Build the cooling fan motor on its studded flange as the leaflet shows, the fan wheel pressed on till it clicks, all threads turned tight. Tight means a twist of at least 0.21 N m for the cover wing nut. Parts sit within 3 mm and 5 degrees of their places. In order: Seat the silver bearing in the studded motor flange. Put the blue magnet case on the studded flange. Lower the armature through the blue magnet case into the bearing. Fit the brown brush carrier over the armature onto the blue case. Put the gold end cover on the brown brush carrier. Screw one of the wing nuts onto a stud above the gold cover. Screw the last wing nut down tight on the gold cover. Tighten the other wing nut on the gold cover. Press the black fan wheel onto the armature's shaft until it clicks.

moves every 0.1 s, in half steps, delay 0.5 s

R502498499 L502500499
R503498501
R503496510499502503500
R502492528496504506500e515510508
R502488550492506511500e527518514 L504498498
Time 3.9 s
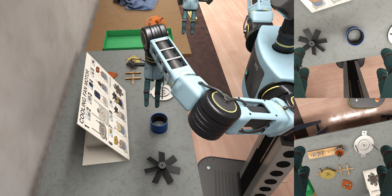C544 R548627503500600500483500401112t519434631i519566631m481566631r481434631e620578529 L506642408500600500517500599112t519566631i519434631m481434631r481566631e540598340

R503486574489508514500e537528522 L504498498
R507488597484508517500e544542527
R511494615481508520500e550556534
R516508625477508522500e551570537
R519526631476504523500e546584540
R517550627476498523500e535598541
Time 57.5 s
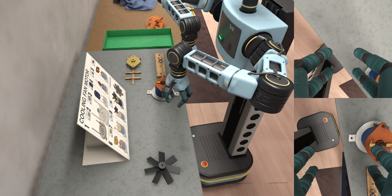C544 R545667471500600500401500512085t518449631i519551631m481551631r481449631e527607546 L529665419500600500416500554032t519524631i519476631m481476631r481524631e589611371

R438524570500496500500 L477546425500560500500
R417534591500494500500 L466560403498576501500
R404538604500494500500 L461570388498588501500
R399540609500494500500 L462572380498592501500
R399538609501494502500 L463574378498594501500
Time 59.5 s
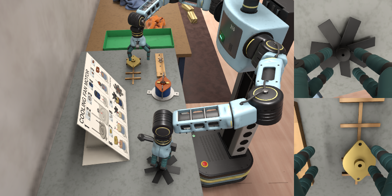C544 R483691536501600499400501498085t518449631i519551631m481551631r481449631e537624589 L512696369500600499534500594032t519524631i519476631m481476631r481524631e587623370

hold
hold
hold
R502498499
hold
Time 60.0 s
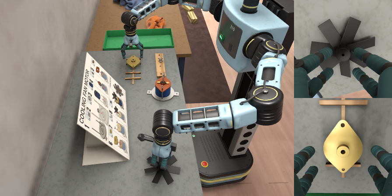C544 R477694543500600500400500497085t518449631i519551631m481551631r481449631e537625589 L512696369500600500534500594032t519524631i519476631m481476631r481524631e587623370

hold
R500500500
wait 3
R506524499501498502500
R508548498
R508562498e492514488
R504554500e492516488
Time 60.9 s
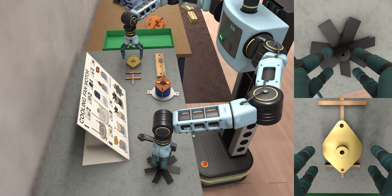C544 R476694542500600500400500497085t518449631i519551631m481551631r481449631e537625588 L512696369500600500534500594032t519524631i519476631m481476631r481524631e587623370

R503536501e492510488
hold
hold
Rt500506500i500495500m500494500r500506500
Rt500512500i500489500m500488500r500512500
Ri500488500
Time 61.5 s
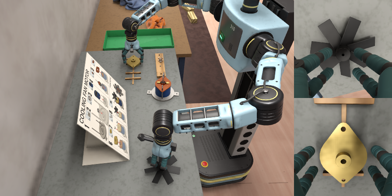C544 R477703542500600500400500496085t518449631i519551631m481551631r481449631e536628587 L512696369500600500534500594032t519524631i519476631m481476631r481524631e587623370

Rt500511500i500489500m500489500r500511500
Rt500504500i500494500m500493500r500506500
R503498501t500515499i500477498m500476498r500523498
Rt500525495i500461491m500460491r500538491
Rt500529494i500456488m500455488r500543488
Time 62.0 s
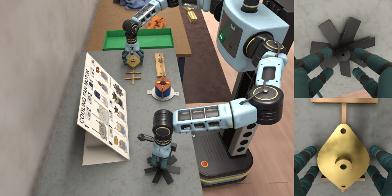C544 R477704542500600500400500496072t518456631i519545631m481545631r481455631e536628587 L512696369500600500534500594032t519524631i519476631m481476631r481524631e587622370

hold
Rr500542488
hold
hold
R503494501
R503486501
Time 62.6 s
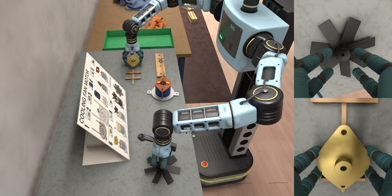C544 R477705542500600500400500496063t519461631i519541631m481543631r481459631e536628587 L512696369500600500534500594032t519524631i519476631m481476631r481524631e587622370

R506464495
R515440481
R535428448502504499500
R557426415503506501500
R571430390503508501500
R580434379503508501500
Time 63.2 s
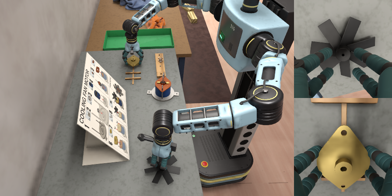C544 R477703542500600500400500496063t520461630i519541631m481543631r481459631e536627588 L512696369500600500534500594032t519524631i519476631m481476631r481524631e587622370

R583436378503508501500
R583436378502508499500e471466434
R583436378504508498500
R583436378504508498500
R584440375502508499500
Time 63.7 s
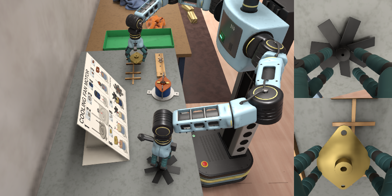C544 R486690528499600501400499499063t520461630i519541631m481543631r481459631e534622585 L512696369500600500534500594032t519524631i519476631m481476631r481524631e587622370

R584446375502508499500
R584462375503506501500
R580482381503506501500
R561510411
R539532448
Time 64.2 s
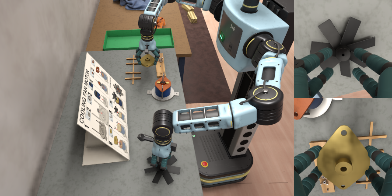C544 R503676502499600504400499505063t520461630i519541631m481543631r481459631e529615570 L512696369500600500534500594032t519524631i519476631m481476631r481524631e587622370

R519534480497502499500t499525495i501459489m501456488r501542488
hold
R503506501i501459489m501456488r501542488
Ri501459489m501456488r501542488
Ri501459489m501456488r501542488
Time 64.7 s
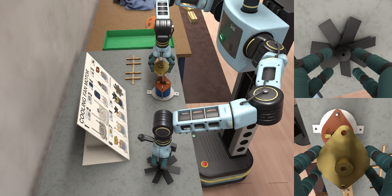C544 R518672478498600507400498509063t520461630i519541631m481543631r481459631e526613550 L513696369500600500534500594032t519524631i519476631m481476631r481524631e587622370

Ri501459489m501456488r501542488
R501504502i501459489m501456488r501542488
R497516504502500499500i502459489m502456488r502542488
R497528504i502459489m502456488r502542488e499508489
R497538504i502459489m502456488r502542488
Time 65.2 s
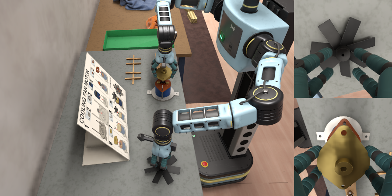C544 R519676476499600506401498510063t520461630i519541631m481543631r481459631e526614549 L512696369500600500534500594032t519524631i519476631m481476631r481524631e587622370

R501540502i502459489m502456488r502542488
R501540502i502459489m502456488r502542488
R502532504i502459489m502456488r502542488
R502518504i502459489m502457488r502542488
Ri502459489m502457488r502542488
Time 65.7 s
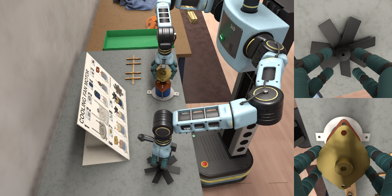C544 R519679476500600507400499510063t520461630i519541631m481543631r481459631e526616548 L512696369500600500534500594032t519524631i519476631m481476631r481524631e587622370

Ri502459489m502456488r502542488
Ri502459488m502456487r502542488
Ri502459489m502456488r502542488
Ri502459489m502457488r502542488
Ri502459489m502457488r502542488
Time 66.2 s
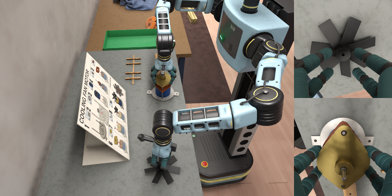C544 R518686476499600507401499510063t520461630i519541631m481543631r481459631e525618548 L512696369500600500534500594032t519524631i519476631m481476631r481524631e587622370

R502498504i502459489m502457488r502542488
Ri502459489m502457488r502542488
Ri502459489m502457488r502542488
Ri502459489m502457488r502542488
Ri502459489m502457488r502542488
Ri502459489m502457488r502542488
Ri503459489m503457488r503542488
R502500504i503459489m503457488r503542488
R502508504i503459489m503457488r503542488
R502518504i503459489m503457488r503542488
R502522504i503459489m503457488r503542488
R502520504i503459489m503457488r503542488
R502510504t498525495i503459488m503456487r503542487
R502502504i503459489m503457488r503542488
Ri503459489m503457488r503542488
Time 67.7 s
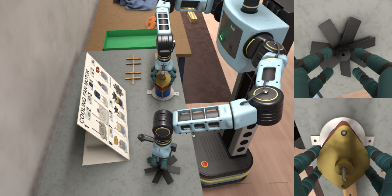C544 R518687476499600507401499510063t520461630i519541631m481542631r481459631e525619548 L512696369500600500534500594032t519524631i519476631m481476631r481524631e587622370

R502498504i503459489m503457488r503542488
Ri503459489m503457488r503542488
Ri503459489m503457488r503542488
Ri503459489m503457488r503542488
Ri503459489m503457488r503542488
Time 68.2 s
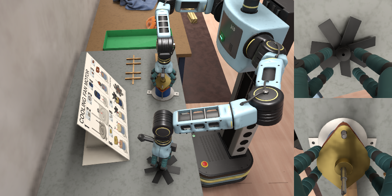C544 R519690476500600507401499510063t519461630i519540631m481543631r481459631e525620548 L512696369500600500534500594032t519524631i519476631m481476631r481524631e587622370

Rt499513499i502478497m502477497r502522497
Rt500499500i500499500m500499500r500499500
Rt500498500i500502500m500502500r500498500
Rt500496500i500504500m500504500r500496500
Rt500491500i500508500m500508500r500493500
Rt500490500i500508500m500509500r500492500
Rt499494500i500505500m500504500r500496500
Rt499499500i500501500m500499500
R503486501r500501500
R503460501
R501434502t500513501i500489500m500490500r500511500
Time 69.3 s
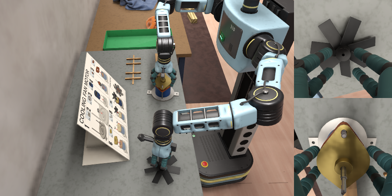C544 R518690477499600507401499510076t519454631i519547631m481548631r481453631e525620548 L512696369500600500534500594032t519524631i519476631m481476631r481524631e587622370

R502416504i500488500m500489500r500512500
R502416523500514500500t500513500i500489500m500489500r500512500
R502428559498534501500t500511500i500489500m500489500r500512500
R500456598498558501500t500512500i500488500m500488500r500512500
R499494631497578499500t500512500i500488500m500488500r500512500e521490626
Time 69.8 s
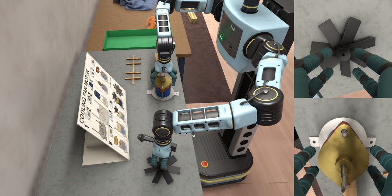C544 R519686476499600507401499510082t518451631i519549631m481549631r481451631e525618548 L512696369500600500534500594032t519524631i519476631m481476631r481524631e587622370

R500526647496590500500t500513500i500488500m500488500r500512500
R500550651496596502500t500506500i500487500m500487500r500513500
R501562650496598502500t500506500i500493500m500489500r500506500
R502566648498598501500t500504500i500494500m500494500r500506500
R502568648498596501500t500504499i500495499m500496499r500505499
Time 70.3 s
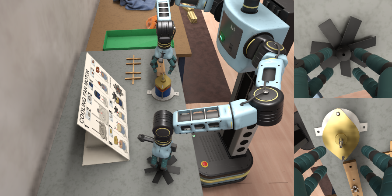C544 R518672486500600506405498531045t518471632i519532631m481533631r481468631e527612563 L513696369500600500534500594032t519524631i519476631m481476631r481524631e587622370

R503568645499594503500t500510497i500485495m500487495r500515495
R504562632499584503500t500501500i500498500m500498500r500502500
R505550607501570502500
R503534574501548502500
R502520541m500503501
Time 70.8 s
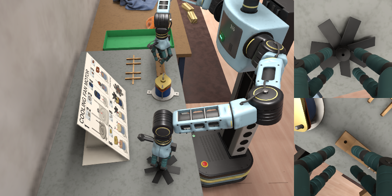C544 R518683517501600501446500584021t518482631i519520631m481519631r481481631e540618592 L512696369500600500534500594032t519524631i519476631m481476631r481524631e587623370

Rt500499500r500498500
R502502504503504501500
R503500501
hold
R503500501500500500500
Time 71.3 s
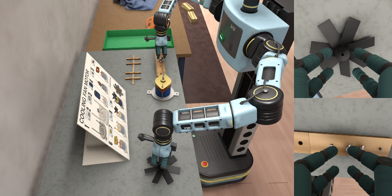C544 R518693540500600500495500600016t518484631i519516631m481516631r481484631e554623606 L513696369500600500534500594032t519524631i519476631m481476631r481524631e587623370

hold
hold
hold
R502500499
hold
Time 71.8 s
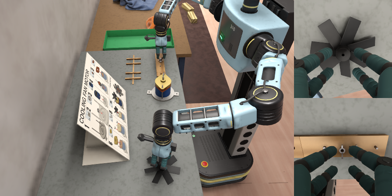C544 R518694541500600501498499600017t518483631i519517631m481517631r481483631e554623606 L512696369500600500534500594032t519524631i519476631m481476631r481524631e587623370

hold
hold
R500520500
R500538500e489502490
R500548500
R500542500498500501500
R503528501
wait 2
Rt500505500i500495500m500495500r500504500
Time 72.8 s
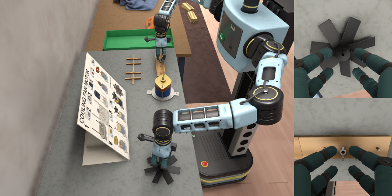C544 R518698540500600501498499600017t518483631i519517631m481517631r481483631e553624605 L513696369500600500534500594032t519524631i519476631m481476631r481524631e587622370

hold
Rt500505500i500495500m500495500r500504500
Rt500505500i500495500m500494500r500505500
Rt500505500i500495500m500495500
Rt500505500i500495500m500495500r500504500
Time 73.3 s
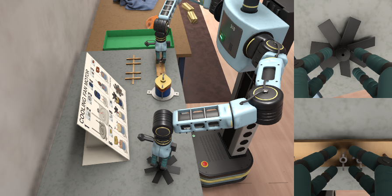C544 R518703540500600500498500600017t518483631i519517631m481517631r481483631e552625605 L513696369500600500534500594032t519524631i519476631m481476631r481524631e587622370

Rt500505500i500495500m500494500r500505500
Ri500495500
Rt500501499i500498499m500498499r500501499
Rt500505497i500492496m500493496r500507497
Rt500509496i500486493m500487493r500513494
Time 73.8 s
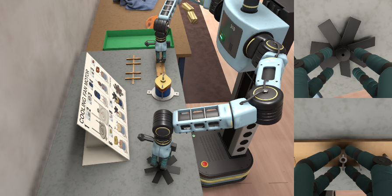C544 R518703540500600500498500600001t518491631i519509631m481509631r481489631e552625605 L512696369500600500534500594032t519524631i519476631m481476631r481524631e587622370

Rt500511495i500483491m500484491r500516492
Rr500516492
Rt500508496
hold
hold
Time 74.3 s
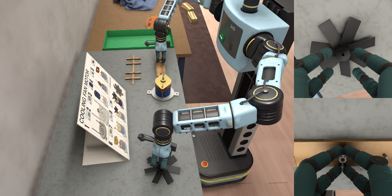C544 R518703540500600500498500600000t518494631i519507631m481506631r481491631e552625605 L512696369500600500534500594032t519524631i519476631m481476631r481524631e587622370

R500496500
R500488500
R502464499
R503440492
R502424459500498500500
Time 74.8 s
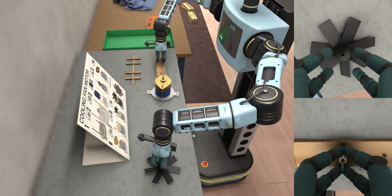C544 R518703540500600500498500600000t519496630i519505630m481505631r481492631e552625605 L512696369500600500534500594032t519524631i519476631m481476631r481524631e587622370

R500422422499494498500
R498426385500492500500
R499434365500490500500e412460400
R501438355500490500500e414458382
R502438352500488500500
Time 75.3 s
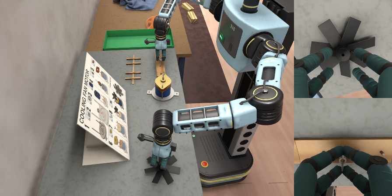C544 R518696539500600500498500600000t519496630i519505630m481505631r481492631e552623605 L512696369500600500534500594032t519524631i519476631m481476631r481524631e587622370

R502438352498488501500
R501440351497488499500
R501448351497490499500
R500458349497490499500
R500480349498490501500
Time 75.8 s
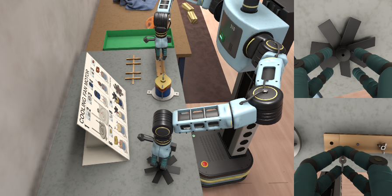C544 R517682515500600501491499600000t519495630i519505630m481505631r481492631e535615585 L512696369500600499534500594032t519524631i519476631m481476631r481524631e587623370

R498502354496490502500
R500532389496490502500
R501548428496492502500
R500542469
R499526489
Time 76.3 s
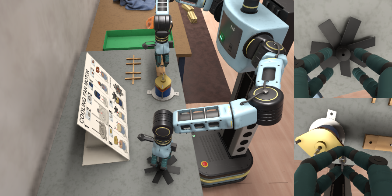C544 R517671483501600501483499599000t519496630i519505630m481505631r481492631e527611555 L512696369500600500534500594032t519524631i519476631m481476631r481524631e587623370

R500510500
hold
hold
hold
hold
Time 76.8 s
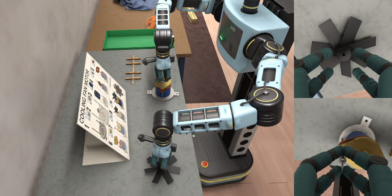C544 R516677464501600500478500597000t519496630i519505630m481505631r481492631e527615540 L512696369500600500534500594032t519524631i519476631m481476631r481524631e587623370

hold
R501498506
hold
hold
hold
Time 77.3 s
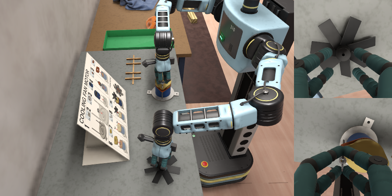C544 R516678464500600500478500597000t519496630i519505630m481505631r481492631e527615540 L512696369500600500534500594032t519524631i519476631m481476631r481524631e587623370

hold
R504506503e501496497
R504514503
R504522503
R502522504
R502516504
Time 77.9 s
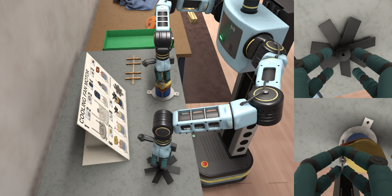C544 R516678464500600500478500597000t519495630i519505630m481505631r481492631e527615540 L512696369500600500534500594032t519524631i519476631m481476631r481524631e587623370

hold
hold
hold
R501508502
R501514502501504502500
